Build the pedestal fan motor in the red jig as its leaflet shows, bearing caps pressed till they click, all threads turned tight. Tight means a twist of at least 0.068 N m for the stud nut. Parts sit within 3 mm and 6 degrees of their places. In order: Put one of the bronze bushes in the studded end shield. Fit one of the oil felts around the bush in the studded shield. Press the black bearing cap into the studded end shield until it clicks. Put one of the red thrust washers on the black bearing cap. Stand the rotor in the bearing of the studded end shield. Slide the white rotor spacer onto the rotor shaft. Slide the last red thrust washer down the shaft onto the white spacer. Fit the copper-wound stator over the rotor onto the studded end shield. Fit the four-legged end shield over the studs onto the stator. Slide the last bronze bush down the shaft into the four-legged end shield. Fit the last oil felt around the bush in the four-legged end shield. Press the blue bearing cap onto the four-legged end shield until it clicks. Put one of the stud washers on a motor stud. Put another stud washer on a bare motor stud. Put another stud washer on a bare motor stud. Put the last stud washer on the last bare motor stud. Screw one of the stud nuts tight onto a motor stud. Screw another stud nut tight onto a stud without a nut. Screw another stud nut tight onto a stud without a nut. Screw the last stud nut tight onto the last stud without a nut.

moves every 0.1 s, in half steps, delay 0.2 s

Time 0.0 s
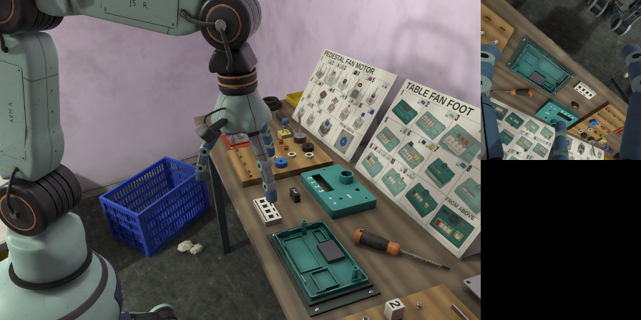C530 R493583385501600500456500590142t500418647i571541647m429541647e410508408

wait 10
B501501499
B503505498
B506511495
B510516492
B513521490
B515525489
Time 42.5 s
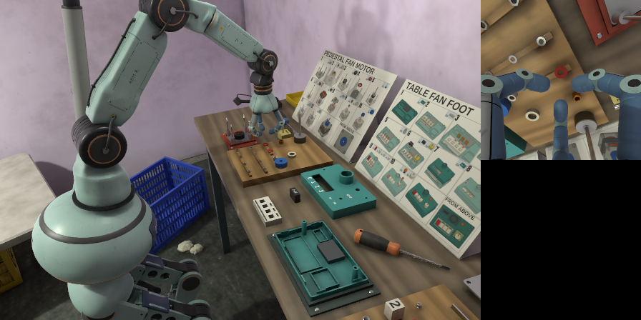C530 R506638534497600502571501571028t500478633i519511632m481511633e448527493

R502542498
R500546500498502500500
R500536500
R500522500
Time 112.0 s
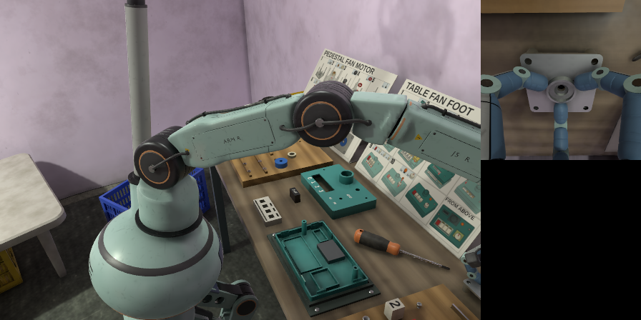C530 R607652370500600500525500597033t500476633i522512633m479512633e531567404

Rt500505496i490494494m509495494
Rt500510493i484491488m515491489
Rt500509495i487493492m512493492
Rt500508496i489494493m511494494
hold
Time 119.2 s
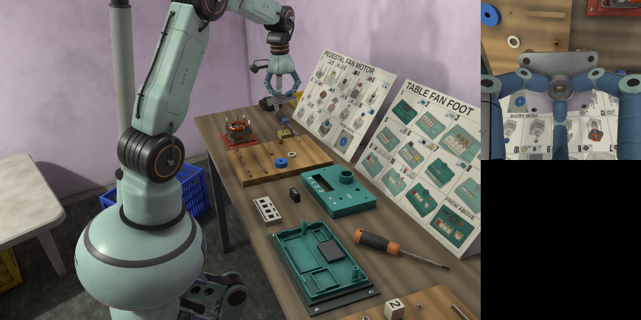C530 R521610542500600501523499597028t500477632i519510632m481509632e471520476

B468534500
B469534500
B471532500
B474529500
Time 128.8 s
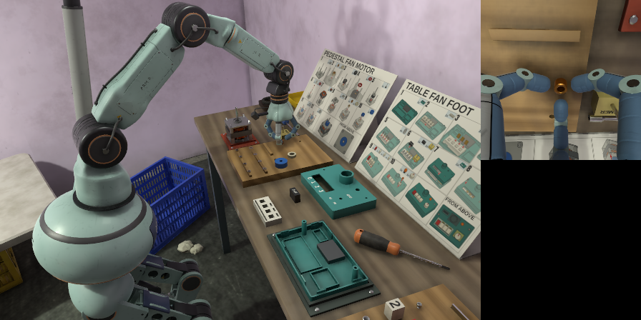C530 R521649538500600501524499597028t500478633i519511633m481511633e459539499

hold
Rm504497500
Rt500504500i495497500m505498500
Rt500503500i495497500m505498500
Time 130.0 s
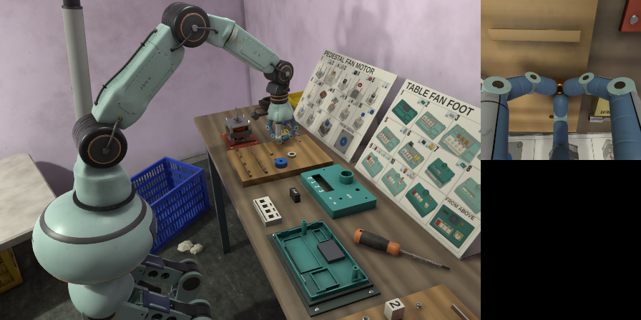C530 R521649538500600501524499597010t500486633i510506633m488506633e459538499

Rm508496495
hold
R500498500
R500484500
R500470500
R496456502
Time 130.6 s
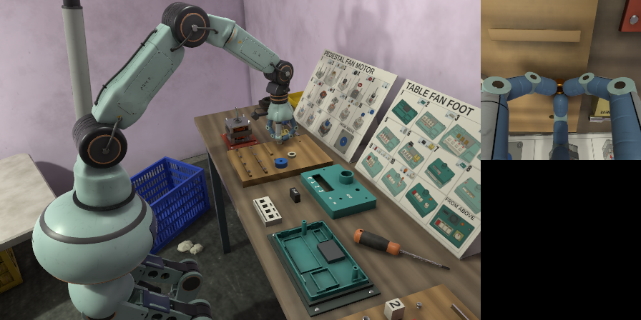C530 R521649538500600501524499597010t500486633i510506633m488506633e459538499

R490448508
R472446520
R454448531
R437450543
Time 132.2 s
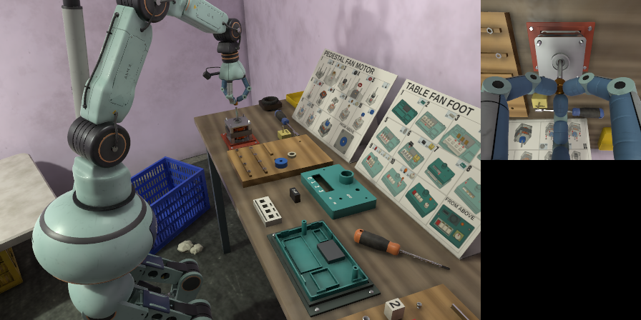C530 R483619563501600500524500597010t500486633i510506633m488506633e435521500

hold
hold
R502500500
hold
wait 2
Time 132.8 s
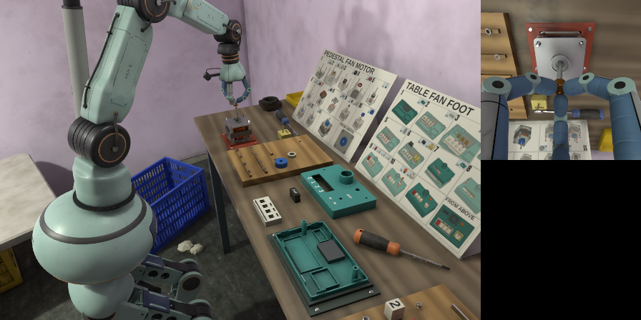C530 R483619564501600500524500597010t500486633i510506633m488506633e435521500

hold
R500502500502498500500i493495495m509496494
R500506498
R500508498
R500510500
R500512500
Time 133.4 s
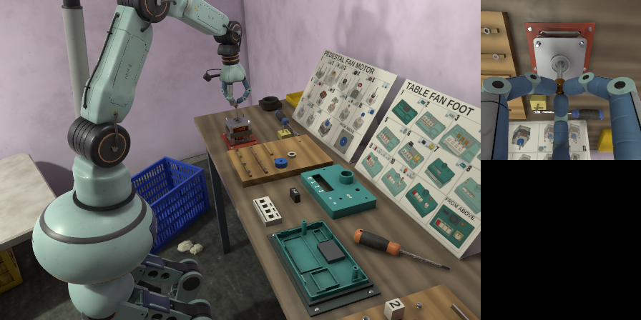C530 R483620563501600501523499597010t500486633i510505633m489507633e435521500

R500512500
R500510500
R498510500
R498510500
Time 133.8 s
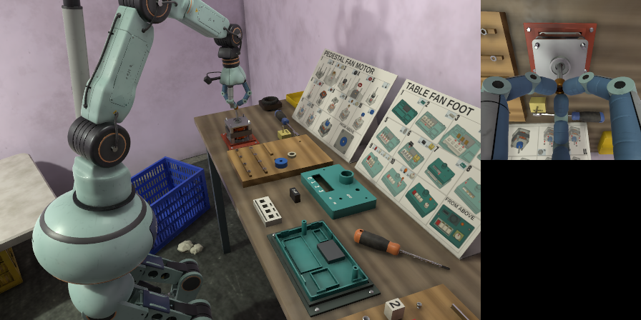C530 R483623563501600501524499597010t500486633i510505633m489507633e436522500

R500512500
R502512500
R500510500
R500510500
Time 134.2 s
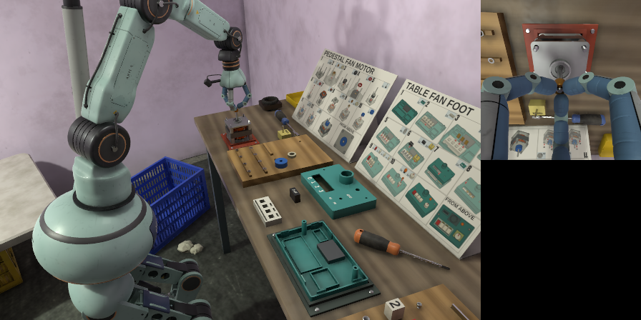C530 R483625563501600501524499597010t500486633i510505633m489507633e436522501

R500512500
R500512500
R500510500
R500510500
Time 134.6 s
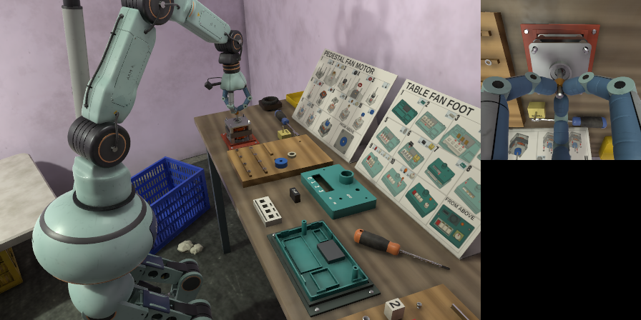C530 R483628563501600501524499597010t500486633i510505633m489507633e437523502

R500512500
R500512500i492496494m507495494
R500510500
R498510500
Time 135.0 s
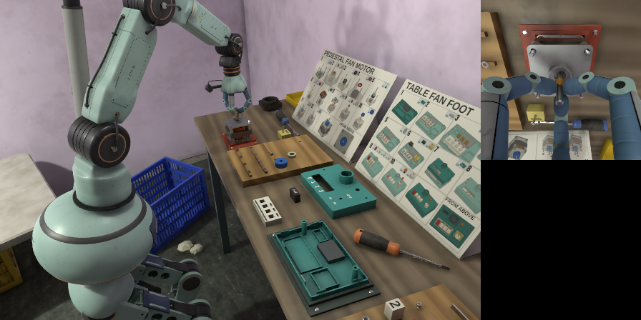C530 R483631563501600501524499597010t500486633i510505633m489507633e438524503

R498510500
R500510500
R500512500
R500512500
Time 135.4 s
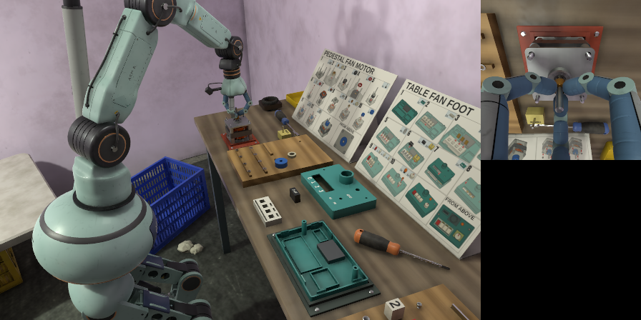C530 R483633563501600501524499597010t500486633i510505633m489506633e438525503

R500510500
R500506500
R500504500
R500506500
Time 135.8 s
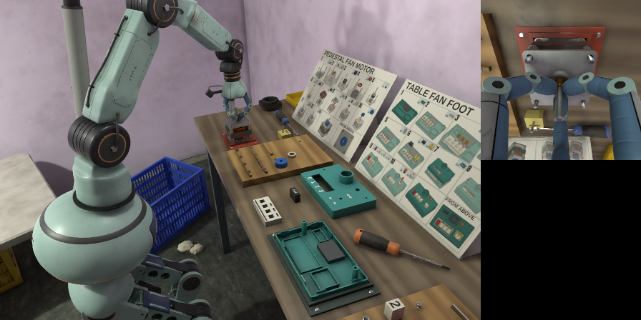C530 R483635563500600501524499597010t500486633i510505633m489506633e439525504

hold
R500500500
hold
hold
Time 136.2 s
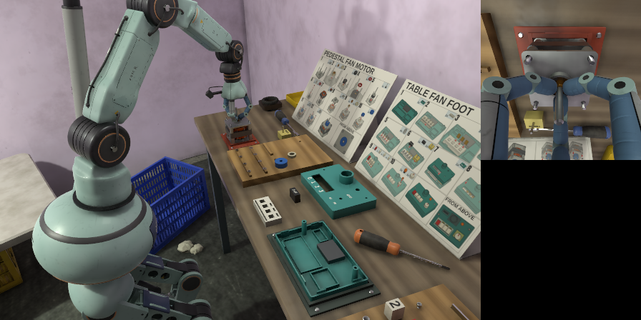C530 R483635563501600501524499597010t500486633i510506633m489506633e439526504

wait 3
R500498500i494496496m506497496
Rt500502499i498499499m503499499
R500498500t500499500i501500500m499500500
R500496500t500497500i503502500m497501500
R500484500t500494500i505503500m495503500
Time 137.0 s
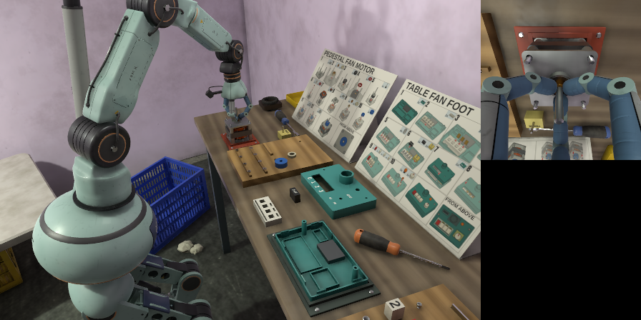C530 R483635563501600501524499597010t500486633i510506633m489506633e439526504

R500468500t500496500i506504500
R500448500
R502438498t500496500i505503500m496503500
R510446488500498500500t500491501i508505500m492505500
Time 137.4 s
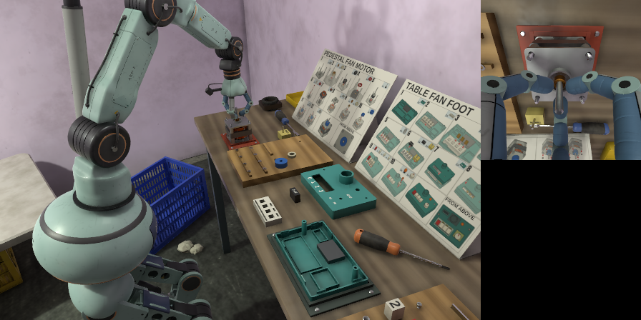C530 R483631563501600501524499597019t500481633i514508633m485508633e438524503

R522462476500496500500t500492501i507504500
R539484457498494502500t500495500
R555502441498494502500
R563514431500492500500t500500499
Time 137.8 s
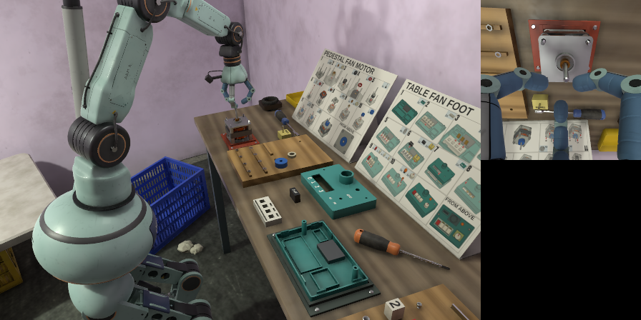C530 R486620560501600501521499598036t500473634i522513633m477513633e436521497

R563520429500492500500
R565526427500492498500
R565528429500492498500
R563530431498492500500
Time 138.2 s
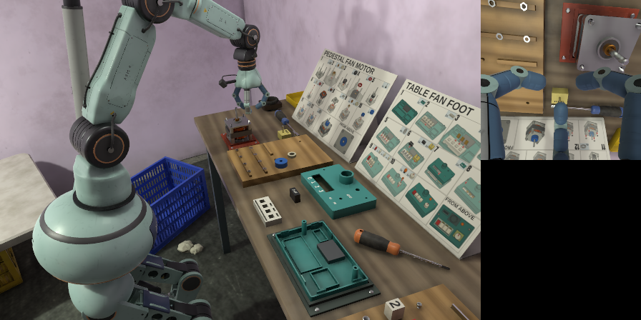C530 R498622546500600501517499599039t500473633i523514633m476514633e440521494

R563532431498492500500
R563536429500492498500
R561536431500492498500
R555532439500492498500
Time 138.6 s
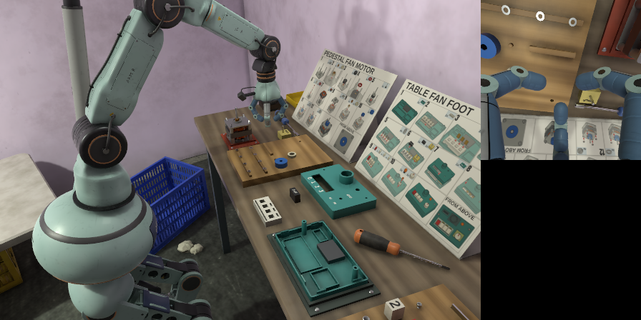C530 R512629531500600501510499599039t500473632i523514633m476514633e447525491

R547530449498492500500
R533526462
R520520476500498498500
R510508490500498498500
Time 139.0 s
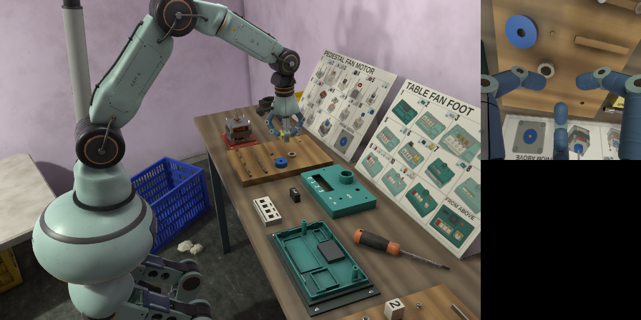C530 R525637516500600501504499600039t500473632i524514633m476514633e456531487

hold
hold
hold
hold
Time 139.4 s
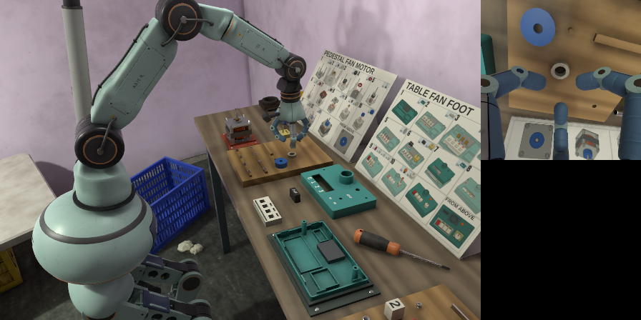C530 R527639514500600501503499600039t500473632i524514633m476514633e457532487

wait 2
R498500500
hold
R500500500
hold
R500502500
R500512500
R502524500
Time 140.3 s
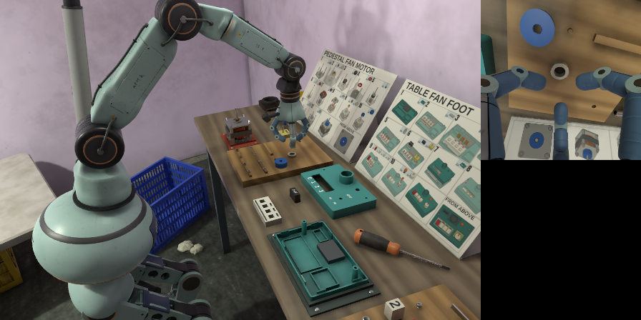C530 R527639514500600501503499600039t500473632i524514633m476514633e457531487

R502538498500502500500
R502544498
R500538500
R498528500
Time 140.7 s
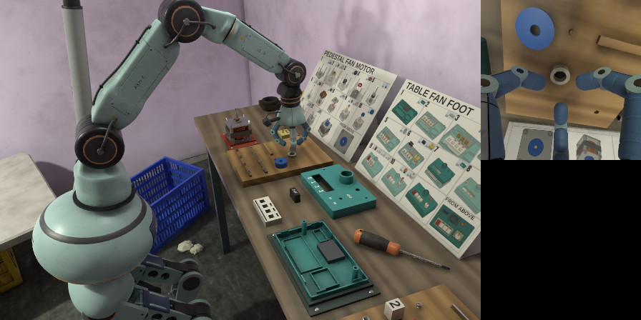C530 R527644514500600501503499600039t500473632i524514633m476514633e459534487

R498512500
R500504500
hold
Rt500505500i495497499m505497499
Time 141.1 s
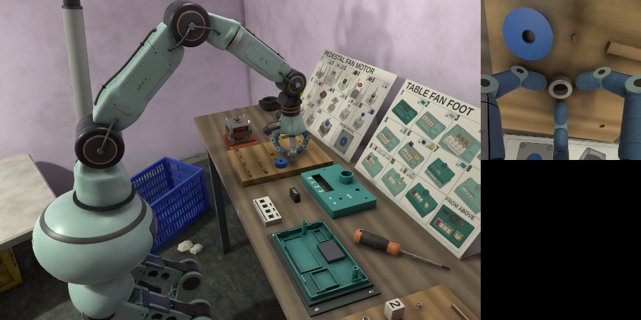C530 R527650514500600501503499600039t500473632i524514633m476514633e461536488

hold
Ri495497500m505497500
Rt500503500i496497500m504498500
Ri496498500m504498500
Rt500503500i496497500m504497500
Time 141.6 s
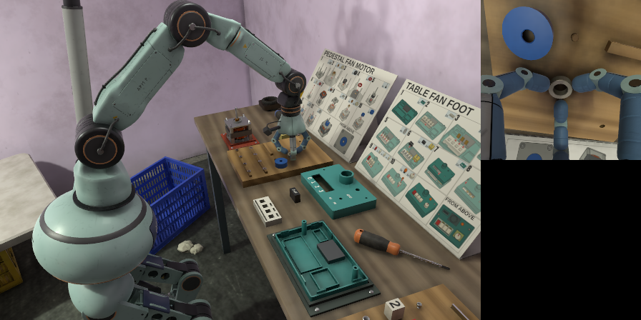C530 R527650514500600501503499600029t500478632i519511632m480511632e461536488

Rt500503500i496498500m504497500
Rt500499500i499500500m501500500
Rt500501499i497498498m503498498
Rt500502498i495497496m505497496
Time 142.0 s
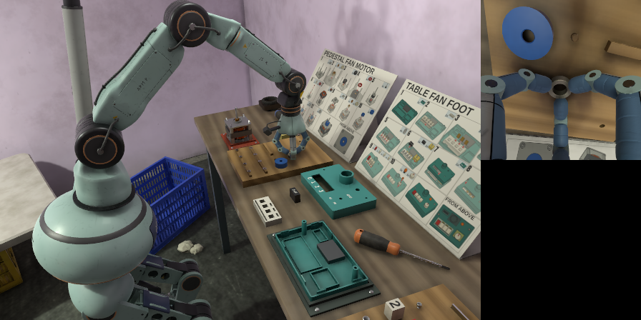C530 R527650514500600501503499600022t500480633i516509633m484509633e461536488

hold
hold
Rt500503498
R500498500t500504498i495497497m506497497
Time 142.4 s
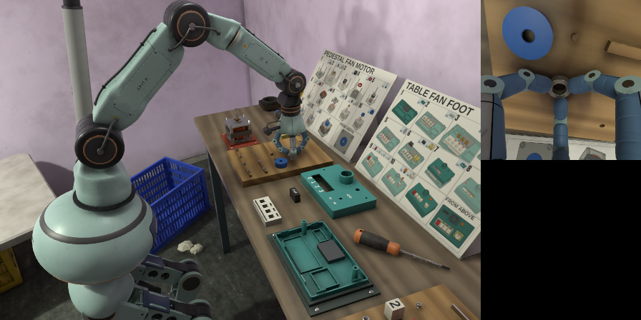C530 R527650514500600501503499600021t500480632i515509632m484509632e461536488

R500484500i494497496m506497496
R500468500
R496456504
R490450512500502500500
R474452530500504500500
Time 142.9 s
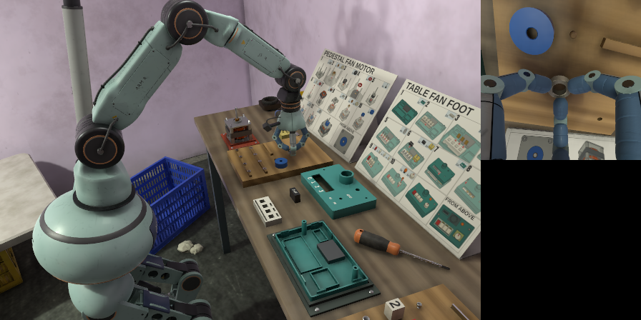C530 R527645514500600501504499600021t500480632i515509632m484509632e460535488

R455456549500506500500
R443458565500508500500
R437458573500508502500
R437462573500508502500
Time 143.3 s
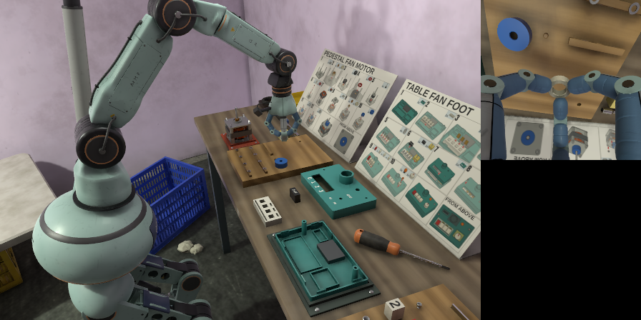C530 R520635522501600501507499600021t500480632i515509632m484509632e453529488

R435464573500510500500
R433466575500510500500
R435466575500508502500
R435468575500508502500
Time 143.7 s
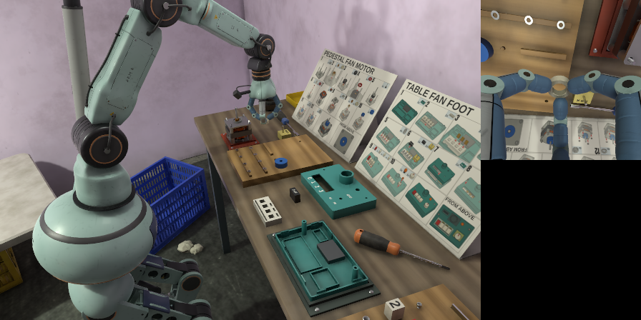C530 R505626538501600500514500599021t500480632i515509632m484509632e444523492

R433472575502508502500
R437478571502508502500t500505497i494496496m507497496
R445484563500508500500
R461502545
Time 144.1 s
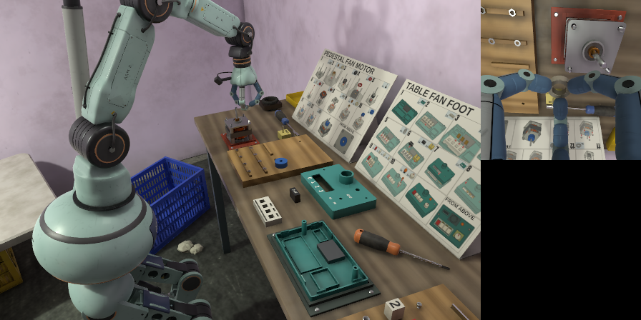C530 R491620555501600500521499598021t500480632i515509632m484509632e438521496

R476520528502502502500
R490544512
R498558502
R500550500500500500500
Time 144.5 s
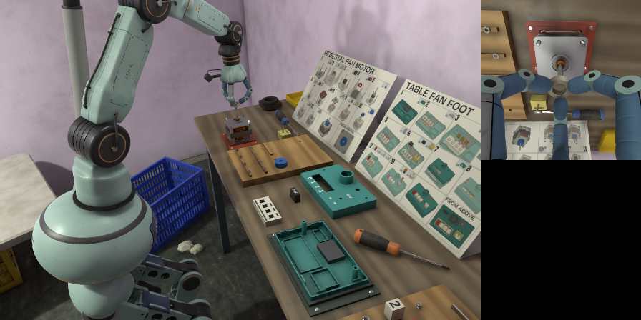C530 R483622564500600500524500597021t500480632i515509632m484509632e436522500

R500534500
R500518500
hold
hold
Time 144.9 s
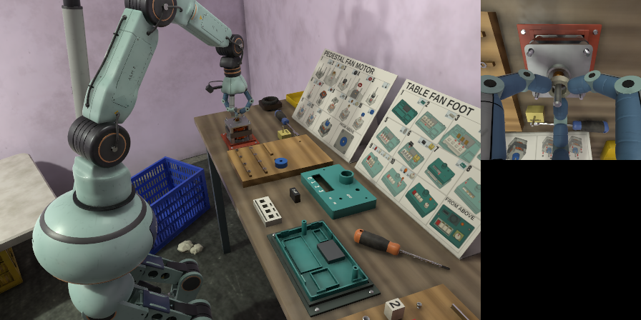C530 R483632564500600500524500597021t500480632i515509632m484509632e438525504

hold
R498500500
R498502498
R498504498
R498508498
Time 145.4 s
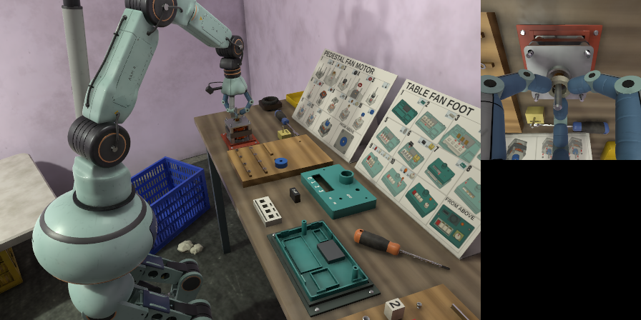C530 R483632564500600500524500597021t500480632i515509632m484509632e438525504

R500510500
R500510500
R500508500
R500506500
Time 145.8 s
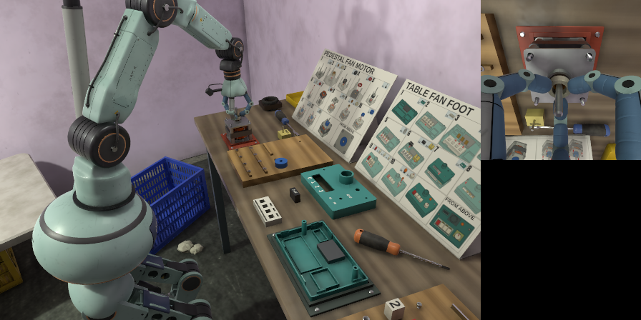C530 R483634563500600500524500597021t500480632i515509632m484509632e439525504

R500506500
R500506500
R500504500
R500502500
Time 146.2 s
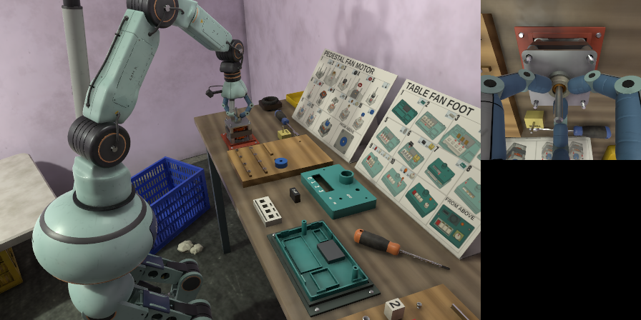C530 R483635563500600500524500597021t500480632i515509632m484509632e439526504

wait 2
Rt500503499i497498499m504498498
R500498500t500499500i499500500m501500500
Rt500498500i502501500m498501500
R500496500t500495500i504502500m496502500
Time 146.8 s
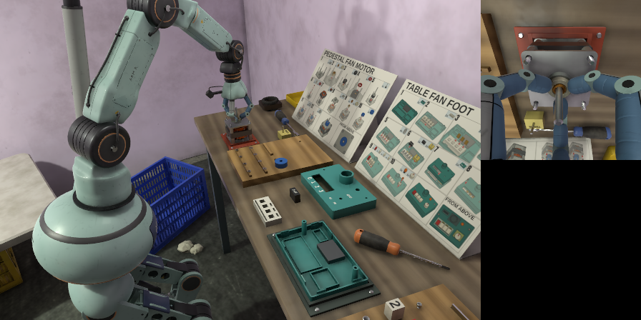C530 R483635563500600500524500597021t500480632i515509633m484509632e439526504

R500484500t500496500i506503500m495503500
R500468500t500496500i506503500m495503500
R500450500t500492501i510506501m490506501
R502440496
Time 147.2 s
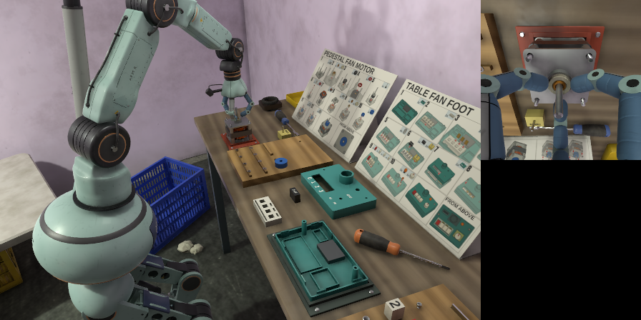C530 R483632563500600500524500597031t500475632i520511632m480511632e438525503

R512450476t500494501m494504501
R527468452
R539484431
R545496417
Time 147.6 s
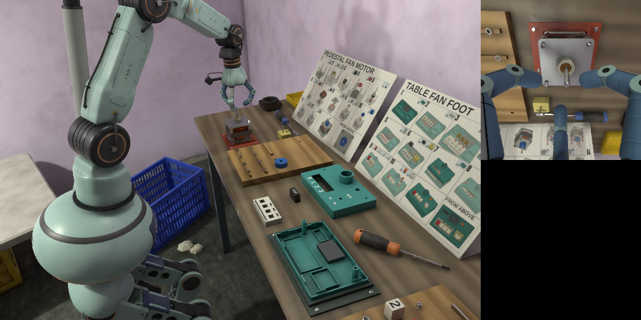C530 R485622560500600501524499597048t500468633i528516633m472516633e436522499

R547506413
R547510411
R547514413
R547518413
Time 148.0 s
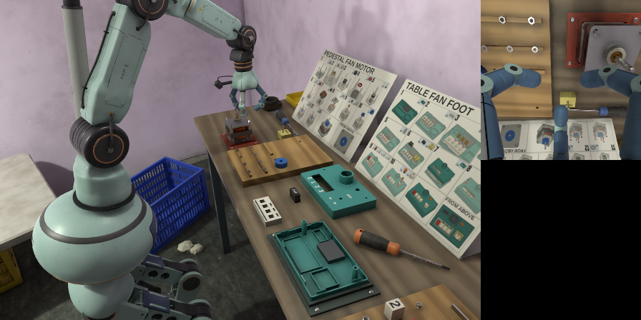C530 R495621542500600501524499597049t500467633i528516633m472516634e436519491

R547522415
R547526413
R545528415
R545532419
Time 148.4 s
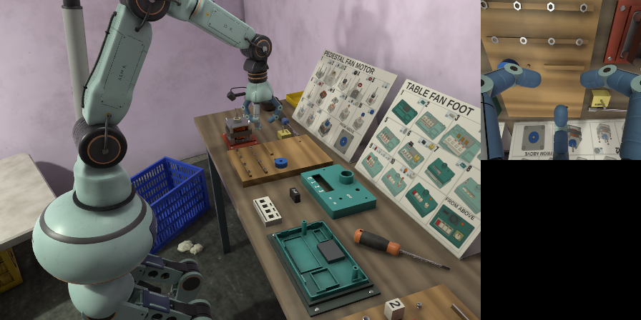C530 R506626520500600501524499597049t500467633i528516633m472516634e441519484

R541538427
R535540439
R521536460
R510528480500502498500
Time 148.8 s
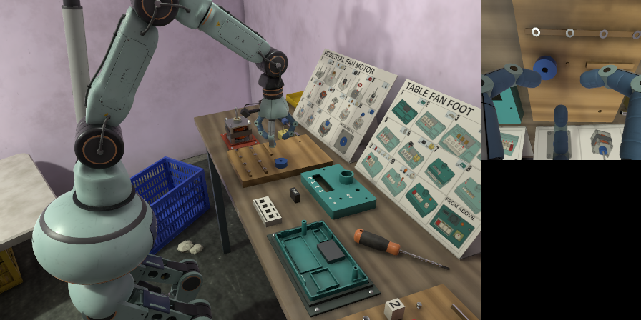C530 R515634503500600501524499597049t500467633i528516633m472516634e447522481

hold
R500504500
hold
R500500500
